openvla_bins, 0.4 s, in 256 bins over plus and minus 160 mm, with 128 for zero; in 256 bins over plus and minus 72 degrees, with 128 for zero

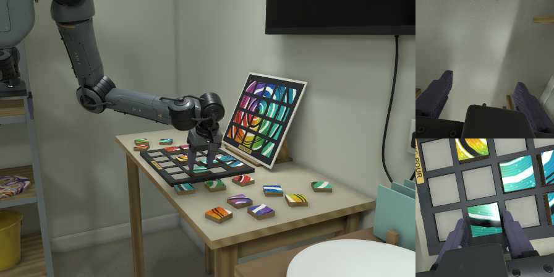R -24 77 1233, -16 79 60, 91 -12 40, 54. L -669 -75 1357, 1 96 26, 91 -12 40, 94. Base. Camera 1246, -1 -96 -26

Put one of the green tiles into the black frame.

145 126 89 109 134 122 168 128 128 128 128 128 128 255 128 128 128
